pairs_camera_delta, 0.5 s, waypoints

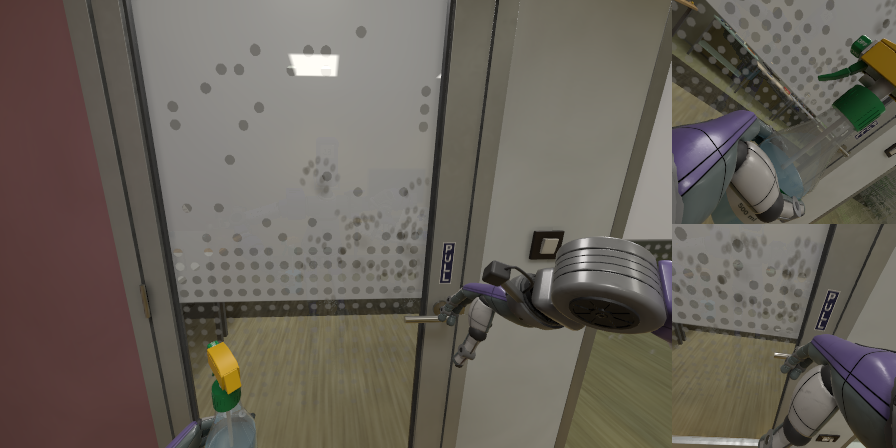R 202 191 385, -36 86 35, 26 -27 93, 79, tips 15 0 124, 23 94 126, 6 93 125, -10 40 66. L -158 368 368, 98 11 16, 13 21 -97, 61, tips 15 -11 124, 21 -88 127, 4 -86 125, -13 -88 122. Base. Head 10 12. Camera 644, 0 -98 -21

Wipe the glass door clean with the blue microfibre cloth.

R: position x=+22 y=+18 z=+2 rotation rx=-1.0 ry=+10.2 rz=-17.8 grip=-1 thumb thumb_x=+0 thumb_y=+0 thumb_z=+0 index index_x=+0 index_y=+1 index_z=+0 middle middle_x=+0 middle_y=+0 middle_z=+0 ring ring_x=+0 ring_y=+0 ring_z=+0 | L: position x=-14 y=+5 z=+0 rotation rx=+0.0 ry=-2.3 rz=-1.0 grip=-15 thumb thumb_x=+4 thumb_y=-49 thumb_z=-16 index index_x=+0 index_y=+21 index_z=+0 middle middle_x=+1 middle_y=+21 middle_z=-5 ring ring_x=+0 ring_y=+8 ring_z=+0 | base forward=+0 left=+0 turn_left=+0.0 | head pan=+0.0 tilt=+0.1
